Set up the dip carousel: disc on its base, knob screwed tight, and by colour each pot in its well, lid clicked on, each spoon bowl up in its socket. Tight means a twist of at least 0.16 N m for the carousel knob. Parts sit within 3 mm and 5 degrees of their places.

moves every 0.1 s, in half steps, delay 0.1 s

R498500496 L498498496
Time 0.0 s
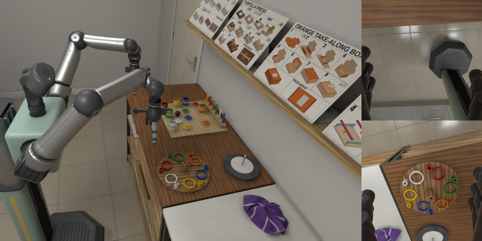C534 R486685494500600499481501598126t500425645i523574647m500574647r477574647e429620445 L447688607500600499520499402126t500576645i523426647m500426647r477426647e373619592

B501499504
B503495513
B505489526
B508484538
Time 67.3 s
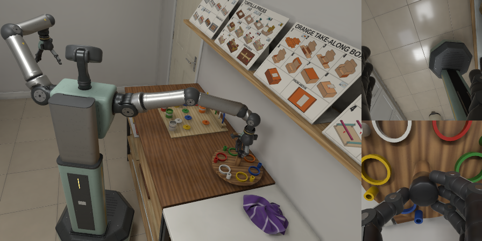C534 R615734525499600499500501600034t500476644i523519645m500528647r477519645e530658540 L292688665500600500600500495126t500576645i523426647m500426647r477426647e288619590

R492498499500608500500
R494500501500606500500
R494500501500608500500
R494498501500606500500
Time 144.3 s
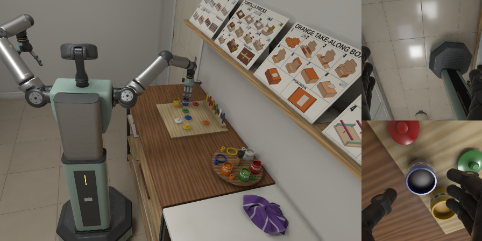C534 R541741692499600497490497401067t500457645i523541647m500542647r477541646e492645628 L266688648500600500599499516126t500576645i523426647m500426647r477426647e277619574

hold
R498500498
R496512498
R494528497t500502500i500498500m500498500r500498500
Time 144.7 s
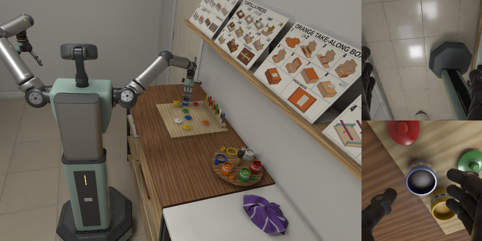C534 R541741692499600498490498401067t500457645i523541647m500542647r477541646e492645628 L266688648501600500599499516126t500576645i523426647m500426647r477426647e277619574

R494542497t500505500i500495500m500495500r500495500
R496548498t500505500m500495500
R498540498500500498500t500505500i500495500m500495500r500495500
R498524498t500505500i500495500m500495500r500495500
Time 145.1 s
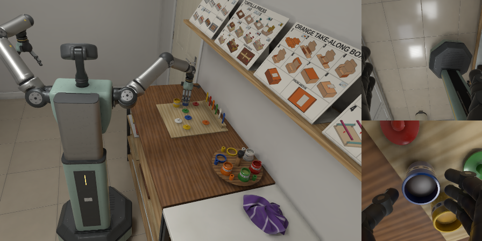C534 R540750692499600497490497401061t500460645i523538647m500538647r477538646e493649629 L266688648501600500599499516126t500576645i523426647m500426647r477426647e277619574

R498510498t500505500i500495500m500495500r500495500
Rt500505500i500495500m500495500r500495500
Rt500505500i500494500m500499500r500495500
Rt500499500i500494500r500495500
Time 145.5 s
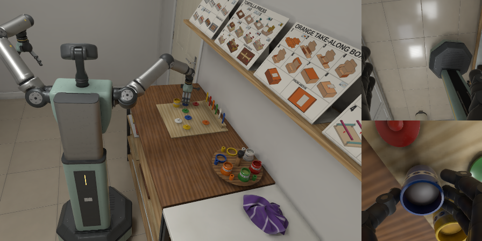C534 R540754692500600497490497401051t500465645i523532647m500534647r477533647e494651630 L266688648501600500599499516126t500576645i523426647m500426647r477426647e277619574

Rt500499500i500494500r500495500
Ri500494500r500495500
Ri500494500r500495500
Ri500499500r500495500
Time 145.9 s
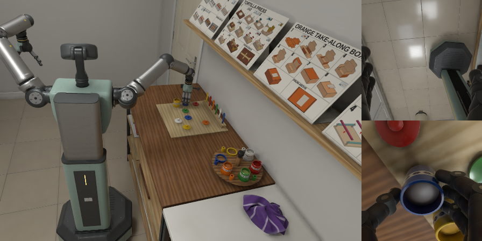C534 R540754692500600497490497401052t500464645i523526647m500534647r477527647e494651630 L266688648501600500599499516126t500576645i523426647m500426647r477426647e277619574

Rr500495500
Rr500495500
Rt500504500i500496499m500498500r500499500
Rt500510498i500493498m500495499r500497499
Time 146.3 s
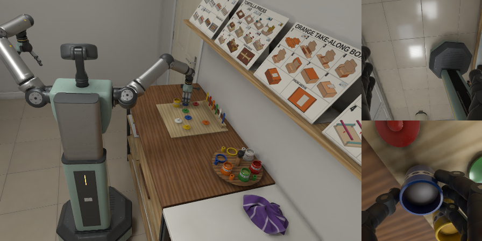C534 R540754692500600497490497401052t500464645i523525647m500534647r477522647e494651630 L266688648501600500599499516126t500576645i523426647m500426647r477426647e277619574

Rt500516497i500490498m500492499r500494498
Rt500516496i500490497r500493497
R499486494t500516496i500490497m500492498r500492497
R501470488r500492498
R507456469502498500500i500490497r500493498
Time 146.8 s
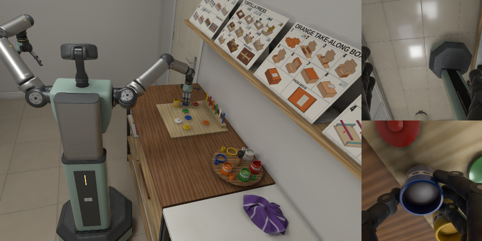C534 R540753692500600497489497401049t500466645i523523647m500532646r477522646e494650630 L266688648500600500599500516126t500576645i523426647m500426647r477426647e277619574

R517452440500494500500m500492499
R526458415500490500500
R531468403500490500500
R533478399500490500500
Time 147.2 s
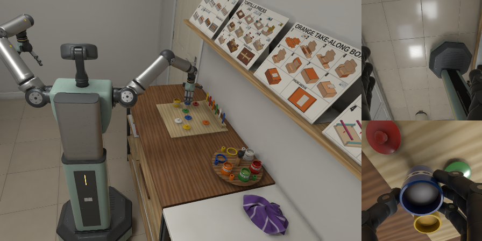C534 R543744681500600498494498400048t500466645i523523647m500532646r477521646e495640621 L266688648501600500599499516126t500576645i523426647m500426647r477426647e277619574

R531484399498490500500
R531486399498490500500
R533486399500490500500
R533486397500492500500
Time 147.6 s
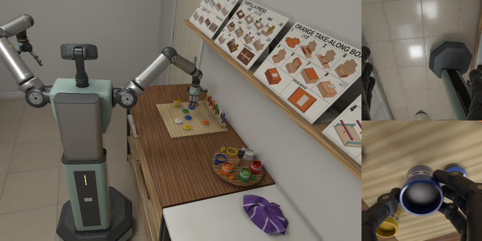C534 R550741659500600498501498400048t500466645i523523647m500532646r477521646e497631609 L266688648501600500599499516126t500576645i523426647m500426647r477426647e277619574

R533486397498492498500
R533486399498490498500e495480468
R531486399498490500500e497482468
R531488399500490500500e503486466
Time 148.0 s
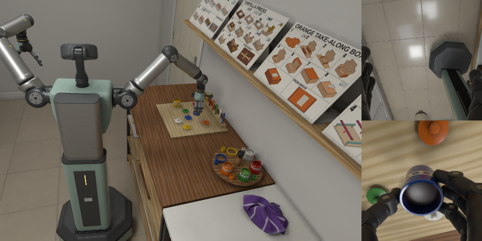C534 R558739636500600498508498400048t500466645i523523647m500532646r477521646e497626598 L266687648501600500599499516126t500576645i523426647m500426647r477426647e277619574

R533488397500490500500
R532490395498490500500
R533492399498492500500
R533494399500492500500
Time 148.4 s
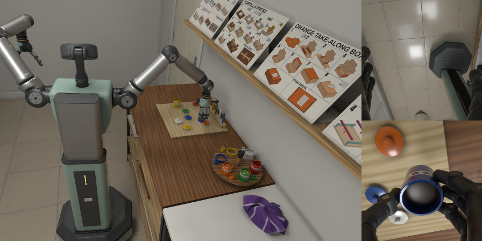C534 R565737614500600497516497401048t500466645i523523647m500532646r477521646e498623590 L266688648501600500599499516126t500576645i523426647m500426647r477426647e277619574

R533494399500490498500
R533494397500490498500
R531494397500490500500
R531496397498492500500
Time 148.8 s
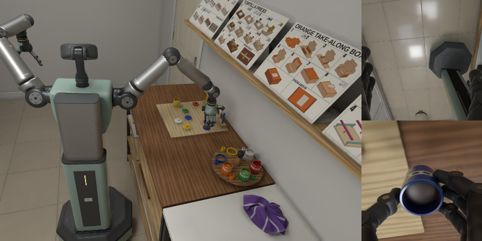C534 R572737592500600497523497403048t500466645i523523647m500532646r477521646e501624583 L266688648501600500599499516126t500576645i523426647m500426647r477426647e277619574

R531498399498492500500
R533498397500490498500
R533498397500490498500
R533496397500490500500
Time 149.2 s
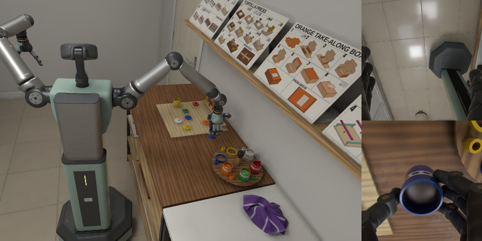C534 R579737570500600497530497405048t500466645i523523647m500532646r477521646e505627576 L266688648501600500599499516126t500576645i523426647m500426647r477426647e277619574

R531498397500490500500
R531502399500492498500
R529506403498492498500
R525512419498492500500
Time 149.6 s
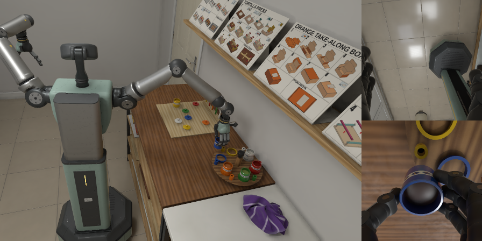C534 R587737547501600497536497407048t500466645i523523647m500532646r477521646e511633566 L266688648501600500599499516126t500576645i523426647m500426647r477426647e277619574

R515518444500494500500
R507516469
R503506486
hold
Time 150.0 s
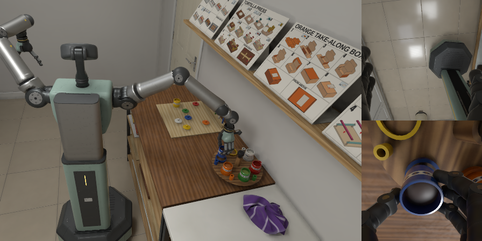C534 R591741535500600497541498409048t500466645i523523647m500532646r477521646e515639559 L266687648500600500599499516126t500576645i523426647m500426647r477426647e277619574

hold
hold
hold
hold
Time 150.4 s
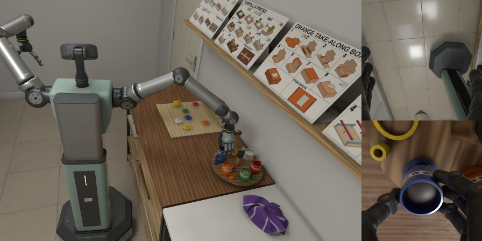C534 R591741535501600497540497409048t500466645i523523647m500532646r477521646e515640559 L266688648501600500599499516126t500576645i523426647m500426647r477426647e277619574

hold
R498498498
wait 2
R498500498
R498504496
R496508496
